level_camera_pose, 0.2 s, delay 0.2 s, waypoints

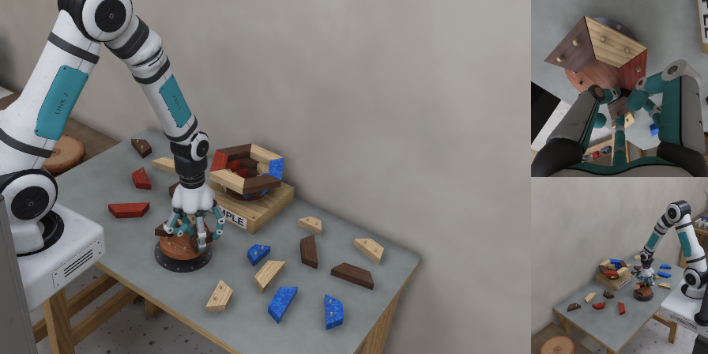R -93 966 1109, 8 99 -7, 82 -10 -57, 54, tips 0 -11 147, 26 -8 108, 28 37 150, -27 39 150, -25 -9 108. Base. Camera 1048, 5 58 82, 100 -8 0
R477742527508599493582490443054t500500500i500500500m500500500r500500500l500500500 B500500500

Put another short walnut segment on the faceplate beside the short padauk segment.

R477742527508599493582490443039t500503498i500500501m499497500r500497500 B500501500
